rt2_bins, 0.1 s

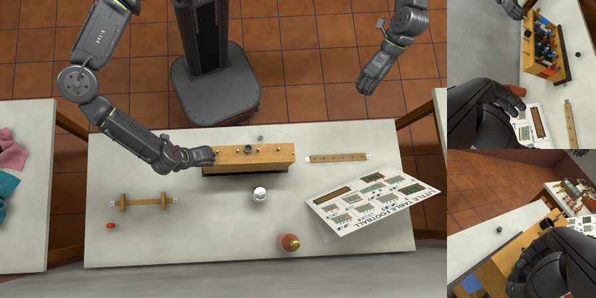R 485 -235 862, 0 0 -100, 10 100 0, 16, tips 13 25 104, 16 55 103, 3 52 105, -11 51 102, -24 52 92. L 502 321 990, 33 9 -94, -26 97 0, 50, tips 13 -8 105, 18 -71 105, 3 -71 105, -11 -71 102, -23 -73 92. Base. Camera 707 -250 1946, -20 8 -98, 40 92 0

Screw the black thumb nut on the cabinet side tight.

0 128 128 128 128 128 128 255 128 129 127 128 127 128 128 127 128 128 128 128 128 128 128 128 128 128 128 128 128 95 128 128 128 128 128 128 128 128 128 128 128 128 128 128 128 128 128 128
